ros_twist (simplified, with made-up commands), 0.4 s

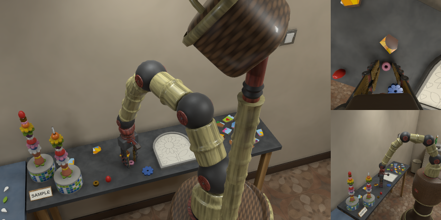R 501 -314 764, 0 0 -100, -51 -86 0, 42. Base. Camera -21 705 2047, 24 -73 -64, -95 -30 -1

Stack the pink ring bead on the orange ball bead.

twist: {linear: {x: -0.003, y: 0.001, z: -0.003}, angular: {x: -0.02, y: 0.01, z: 0.00}}
gripper: {position: 0.019}
cmd_vel: {linear: {x: 0.000, y: 0.000}, angular: {z: 0.000}}
